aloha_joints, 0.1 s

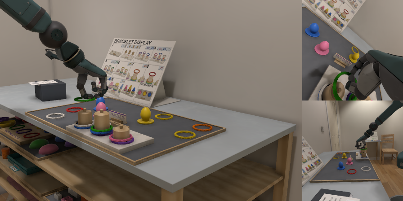R joints -28 0 131 10 0, 447 225 903, 3 1 -100, 88 47 3, 0, tips 18 37 106, 19 54 108, 7 45 65. Torso joints 488. Base. Camera 551 -781 1135, 7 97 -23, 100 -7 0
[-0.492, -0.006, 2.293, 0.178, 0.000, 0.00, 0.018, 0.037, 0.106, 0.019, 0.054, 0.108, 0.007, 0.045, 0.065, 0.488, 0.000, 0.000, 0.000]

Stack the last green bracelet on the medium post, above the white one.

[-0.489, -0.007, 2.300, 0.173, -0.001, 0.00, 0.018, 0.039, 0.104, 0.020, 0.052, 0.106, 0.007, 0.045, 0.065, 0.489, 0.000, 0.000, 0.000]
